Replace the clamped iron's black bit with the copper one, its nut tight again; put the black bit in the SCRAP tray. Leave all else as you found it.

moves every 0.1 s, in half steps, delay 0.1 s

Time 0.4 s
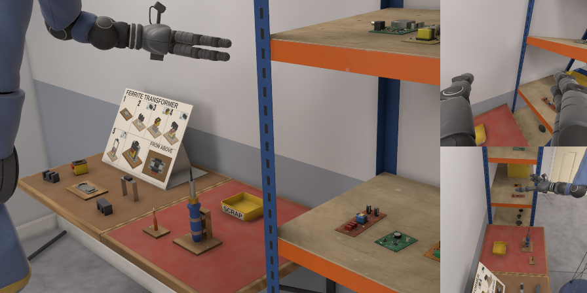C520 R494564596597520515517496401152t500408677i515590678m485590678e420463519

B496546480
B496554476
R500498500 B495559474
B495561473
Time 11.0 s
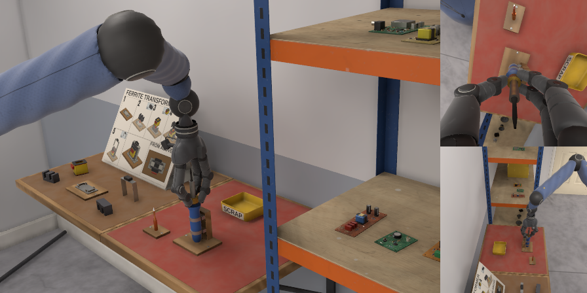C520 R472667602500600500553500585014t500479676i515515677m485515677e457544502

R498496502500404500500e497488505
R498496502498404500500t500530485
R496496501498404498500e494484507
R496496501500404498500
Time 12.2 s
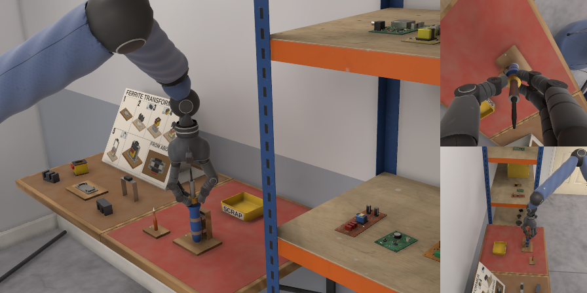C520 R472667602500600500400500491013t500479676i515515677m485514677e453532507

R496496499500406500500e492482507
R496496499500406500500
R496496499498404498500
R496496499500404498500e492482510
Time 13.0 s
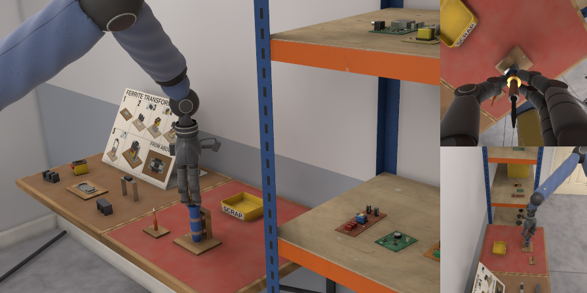C520 R472667602500600500500500400013t500479676i515515677m485514677e449523511

R498496500498404500500
R498496500500406498500
R498496500500408498500
R498496500500410500500e500498502
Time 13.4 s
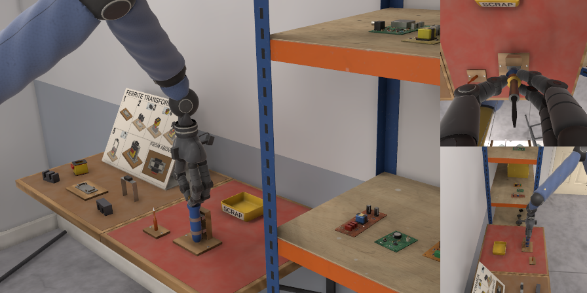C520 R472667602500600499560500420013t500479676i515515677m485514677e447518515

R498496500500408500500e502506498
R498496500500416500500e503506497
R498496500500452500500
R498496500500486500500
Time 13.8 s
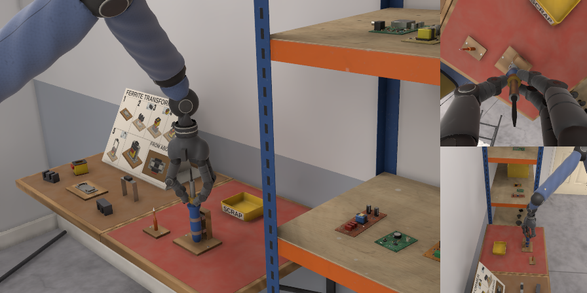C520 R472667602500600500597500477013t500479676i515515677m485514677e446518515

hold
hold
Rt500522491i500483493m500485494e509516494
R498496502500504500500t500507498i500495499m500496499e513524486
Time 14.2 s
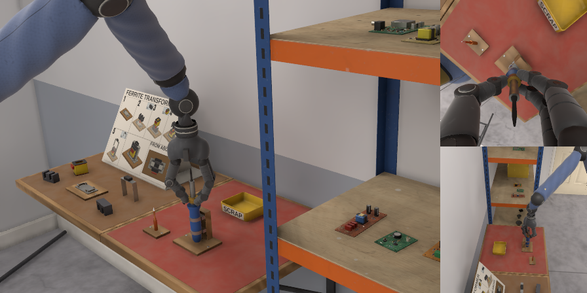C520 R472667602500600500600500491013t500479676i515515677m485514677e446518515

R498496500500506500500t500499500i500501500m500501500e513526486
R498496502500506500500t500498500i500502500m500502500e513526486
R498498502500508500500t500497499i500503499m500503499e515526487
R496498501500510500500t500497499i500505499m500505499e515528487
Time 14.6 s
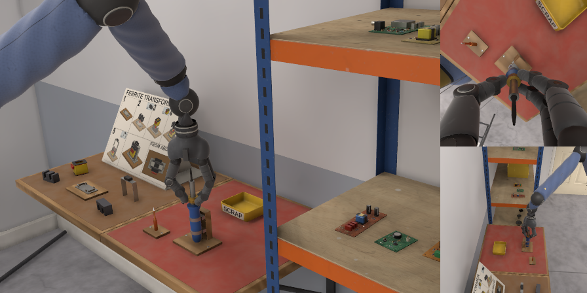C520 R472667602500600500599500488018t500476677i515517678m485516678e448522512

R498496500500512500500t500494500i500510500m500511500e513528486
R498496502500520500500t500496501e516536483
R498498502500552500500t500499501i500505501m500506501e520546482
R498498500500582500500
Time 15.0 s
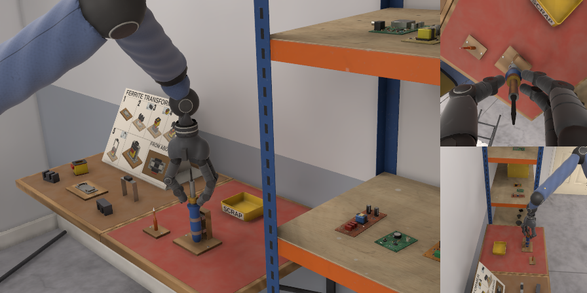C520 R472667602500600500597500477031t500471676i515525678m485525677e451527508

R496498499500592500500t500501500
R496496501500594500500e509522494
R496498501500594500500m500499500
R498498502500594500500e508520493
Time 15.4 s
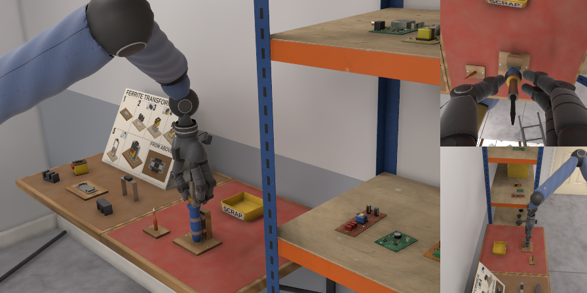C520 R472667602500600500561500421033t500472677i515527678m485527678e454534505

R498498502500596500500
R498496502500596500500
R498498502500594500500e508520491
R498498500500594500500
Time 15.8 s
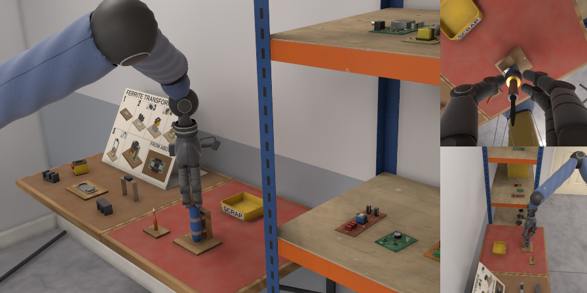C520 R472667602500600500493500400032t500472677i515527678m485526678e455538504

R496496501502594500500e506518491
R496496501502596500500
R498498502500596502500
R498498502500594502500e507518497
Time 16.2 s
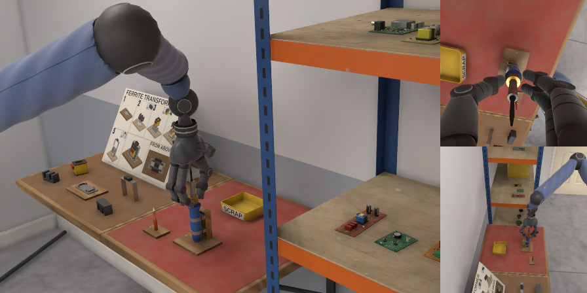C520 R472667602500600500435501424032t500472677i515527678m485526678e456541502

R498498500500594500500
R498496502500596500500e506518493
R496498501500594500500
R498496502500594500500e505516495
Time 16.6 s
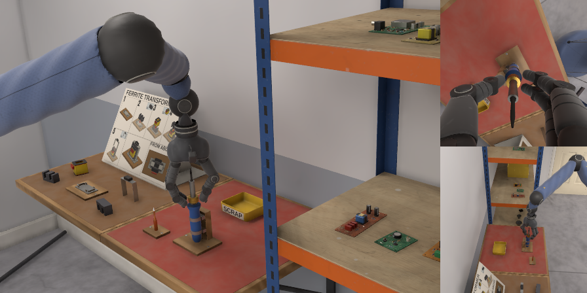C520 R472667602500600500400500497032t500472677i515527678m485526678e458545501

R498496502500596500500
R496498499500596502500e505518495
R496498501502594502500
R498496502500594500500e505516495
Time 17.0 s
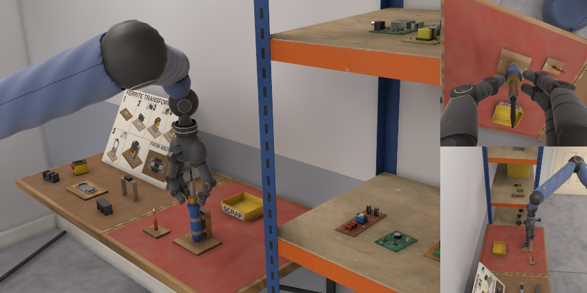C520 R472667602500600500424500565032t500472677i515527678m485526678e459548500

R498498500500594500500
R498498502500594500500e505516495
R498498502500596500500
R498496502500596500500e504514493
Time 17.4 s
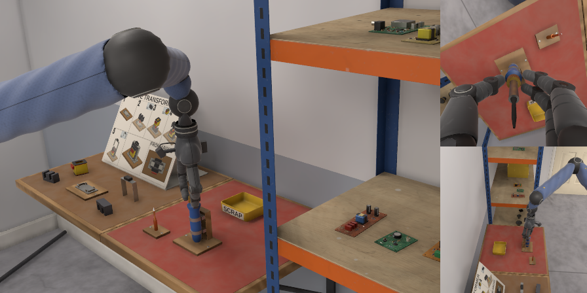C520 R472667602500600500486500599032t500472677i515527678m485526678e460551500

R498498500500594500500
R498496500500594500500e503516495
R496498501502596500500
R496496501502594500500e503514495
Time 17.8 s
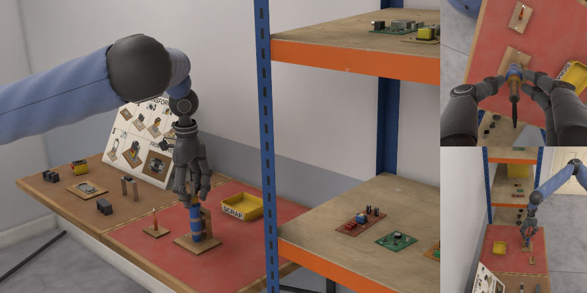C520 R472667602500600500556500583032t500472677i515527678m485526678e460554499

R498496502500582502500
R498498502500546500500
R498500502500514500500
hold
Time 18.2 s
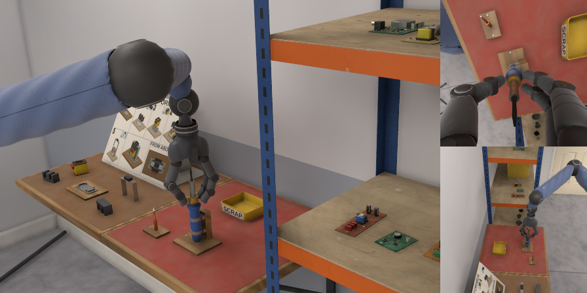C520 R472667602500600500591500541032t500472677i515527678m485526678e461556499

hold
R496496501500498500500t500505500i500495500m500495500e497492497
R496494501500496500500e494482501
R498494500500494500500t500505500i500495500m500495500e495484503
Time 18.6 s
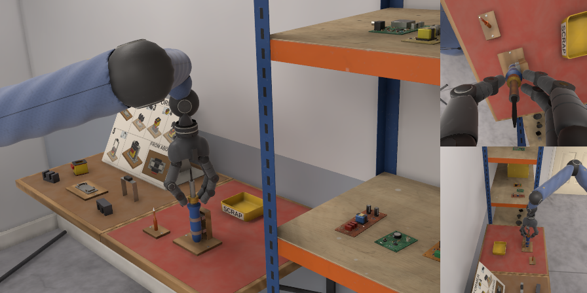C520 R472667602500600500592500539030t500473677i515526678m485525678e461555499

R500494500500494498500t500505500i500495500m500495500e496484501
R498498500500494498500t500504499i500497499m500498499e497492503
R498498502500494500500t500513495i500491497m500492497
R498498502500490500500t500518492i500488495m500488495
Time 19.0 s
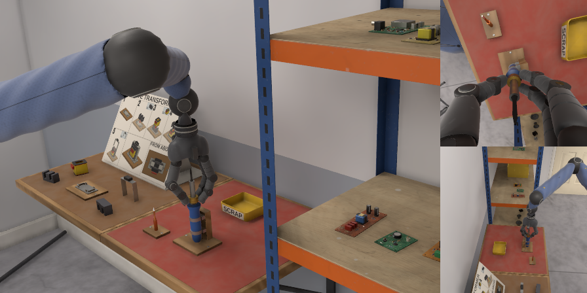C520 R472666602500600500591500542020t500477677i515520678m485520678e459551499

R500496500500478500500t500519491i500488495m500487495
R500496502500448500500t500520491i500488495m500487495e498494500
R500494502500420498500t500523489i500485494m500485494
R500494502500408498500t500524489m500484494e498492502
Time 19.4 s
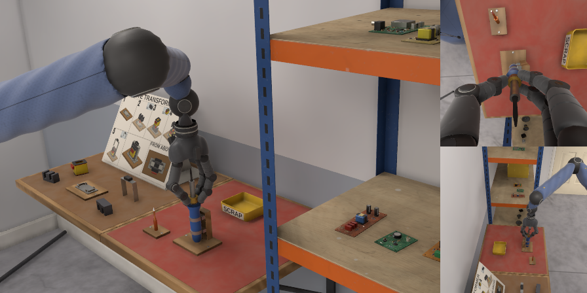C520 R472667602500600500579500562015t500480676i515516676m485517676e459550500

R500494502500404498500i500485494
R500494502498404498500e497486505
R497494503498404500500m500485494
R497494503500406500500t500523490e495486503
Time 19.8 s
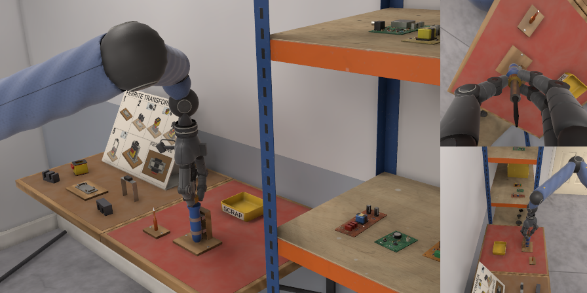C520 R472667602500600500519500598014t500480675i515516676m485517676e458547500

R497494503500408500500
R497494503500410498500
R497494503500408498500t500522491i500486495m500486495e502508500
R495494503500406498500
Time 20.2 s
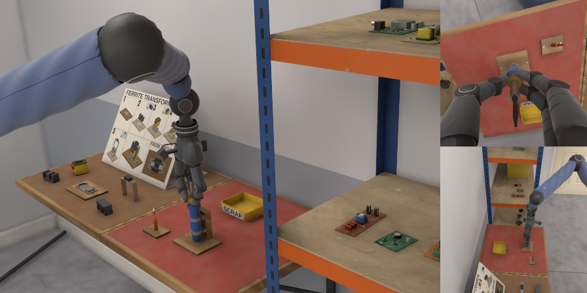C520 R472667602500600500451500587014t500480676i515516676m485517676e458545501

R495494503500404500500t500521491i500487495m500487495e497492503
R495496503498404500500i500488495
R493496503498404498500t500520492i500489496m500488496e497488505
R493494503500404498500t500519492
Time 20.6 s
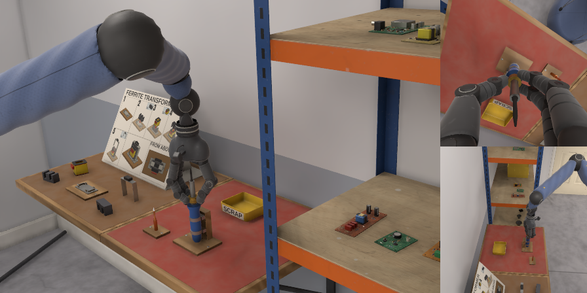C520 R472667602500600500406500533014t500480676i515516677m485517677e457543502

R494496501500404500500m500489496e495488503
R494496501500404500500t500518492i500490496m500490496
R494494501500404500500t500517493i500491497e495486505
R494496501498404500500m500491497
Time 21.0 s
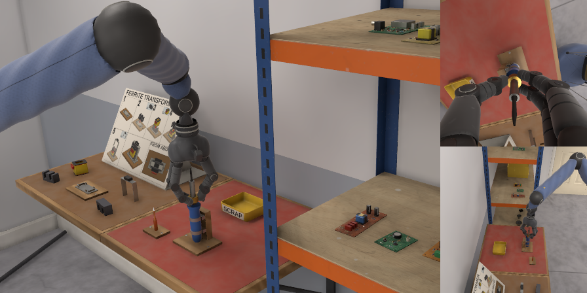C520 R472666602500600500408500461014t500479676i515516677m485517677e456540503

R494496501498404498500e496486507
R494496499500404500500
R494496499500404500500e493486503
R496496499500404500500t500516494i500491497
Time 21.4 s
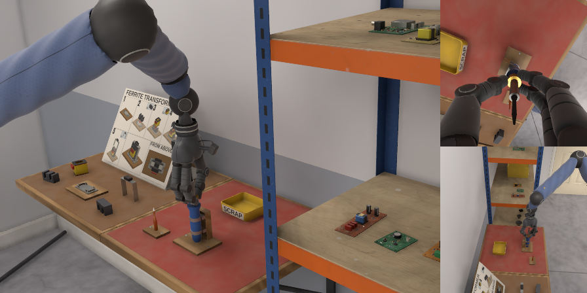C520 R472666602500600500457500410015t500479676i515516677m485517677e455536505

R497496497500404500500
R497496497500404498500m500492497e494484507
R497496497500404498500t500515494i500492497
R496496499498404500500i500493497
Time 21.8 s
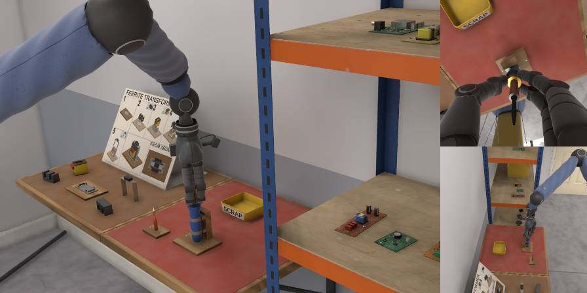C520 R472666603500600500529500404015t500479676i515516677m485517677e453532506

R498496498498404500500e492482510
R498496498500404500500
R498496498500404498500
R498496498500412498500e492482510
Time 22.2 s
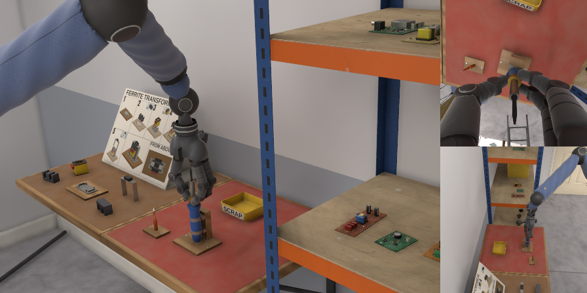C520 R472666602500600500586500449015t500479676i515517677m485517677e451527508

R498496500498446500500
R500496500498480500500
R500496500500496500500
Rt500516494i500491497m500491497
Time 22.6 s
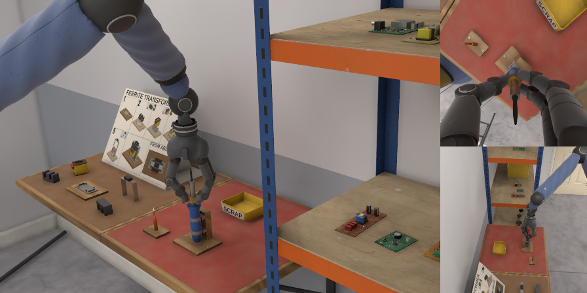C520 R472666602500600500599500489015t500479676i515517677m485517677e449524511

Rt500512496i500493498m500493498
R500496500500504500500t500504498i500498499m500498499e508516491
R500496500500508500500t500499500i500501500m500501500e511524486
R498496500500512498500t500498500i500502500m500502500
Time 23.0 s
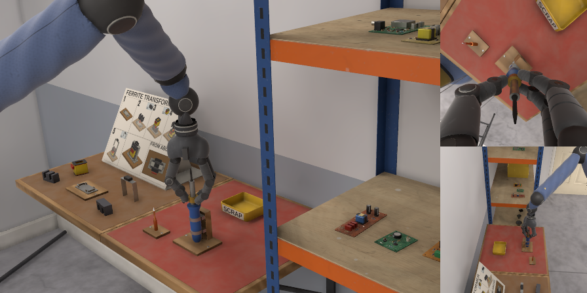C520 R472666602500600500599500488016t500479676i515517677m485517677e450525510

R498496500500522498500t500498500i500504500m500504500
R498496500500552500500t500497500i500505500m500505500
R498498502500582502500t500495499i500507500m500506500
R498498502500594500500t500496500i500505501m500505501e510522492
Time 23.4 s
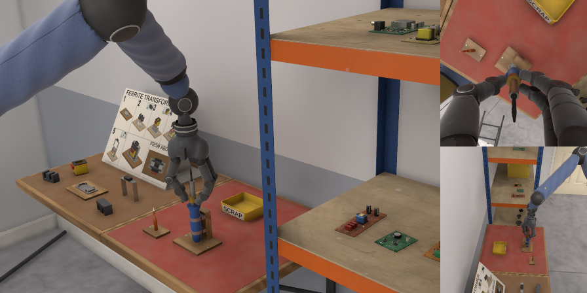C520 R472666602500600500594500466023t500475677i515520677m485521677e451528508

R498498500500594500500t500498500i500504501
R496496501500594500500e510522490
R496498501500596500500m500501500
R496498501500596500500m500501500e510522492
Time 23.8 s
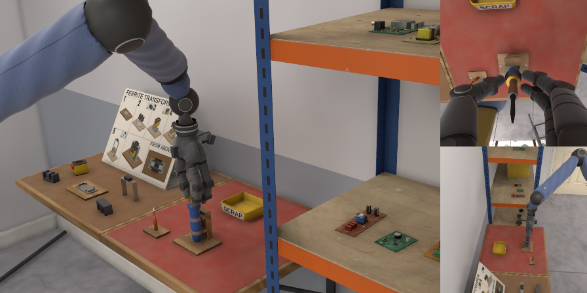C520 R472666602500600500556500417031t500471677i515525678m485525678e453532506

R498498502500596500500
R498496502500596500500e508520491
R498498502502596500500
R498496502502596500500e506520491
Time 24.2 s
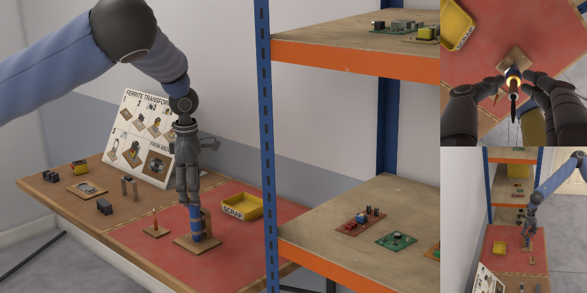C520 R472666602500600500476500403032t500472677i515526678m485526678e455537504

R496498499500596500500
R496496501500596500500
R498498502500596502500e507520495
R498498500500594502500
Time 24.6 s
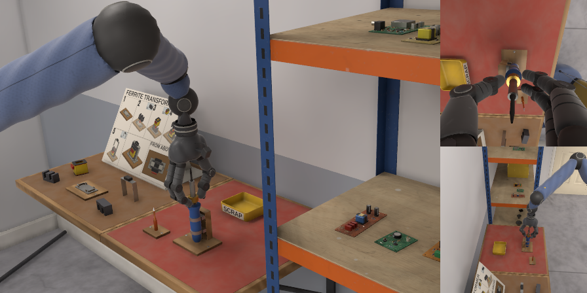C520 R472666602500600500422500437032t500472677i515526678m485526678e456541502

R498496502500594500500e506516493
R498496502500594500500
R498498502500592500500
R498498500500590500500e506518493
